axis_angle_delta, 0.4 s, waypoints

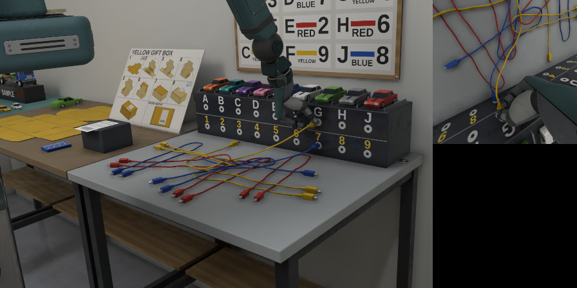R 701 56 96, 72 -40 -57, -23 64 -74, 0, tips 16 37 124, 16 57 125, 6 44 67. Base. Camera -28 -909 407, 41 87 -28, 89 -44 -7

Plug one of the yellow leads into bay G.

position: 0.7 -0.1 0.1; rotation: -0.45 -0.06 0.89 6.0; gripper: 0.0; thumb: 0.4 3.3 -1.7; index: 0.6 -3.0 -1.7; middle: 0.0 0.0 -0.5
base: 0.0 0.0 0.0
